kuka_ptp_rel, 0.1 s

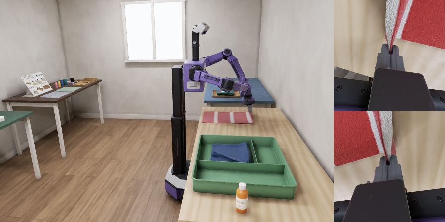R joints 79 34 80 96 -88 -84 2, 529 -104 107, 20 0 -98, 98 1 20, 5. L joints 116 25 31 101 -73 -42 -12, 529 184 107, 21 0 -98, -98 -1 -21, 4. Torso joints 841. Base. Camera 275 -2421 831, -19 94 -30, 98 19 -4

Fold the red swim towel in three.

R: PTP_REL {A1 0.09, A2 0.15, A3 -0.04, A4 0.40, A5 -0.08, A6 -0.09, A7 0.29}
R: GRIP(0.0)
L: PTP_REL {A1 0.27, A2 0.04, A3 -0.14, A4 0.40, A5 -0.30, A6 0.11, A7 0.35}
L: GRIP(0.0)
SET_base({forward -15.5, left 0.0, turn_left 0.02})
